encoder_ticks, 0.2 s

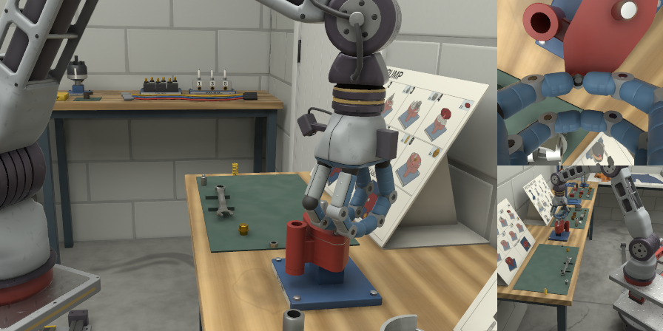R joints 85 26 89 0 65 -62, 370 -577 100, 0 0 -100, 92 -39 0, 7, tips 19 -13 131, 18 10 131, -18 6 130, -18 -6 130. Torso joints 231. Camera -215 -723 343, 87 42 -26, 44 -90 2
3015,2342,3062,2047,2787,1344,7,19,-13,131,18,10,131,-18,6,130,-18,-6,130,231

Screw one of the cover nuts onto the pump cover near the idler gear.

3022,2333,3078,2047,2780,1672,0,19,-5,127,18,-1,125,-18,-2,126,-18,2,125,231
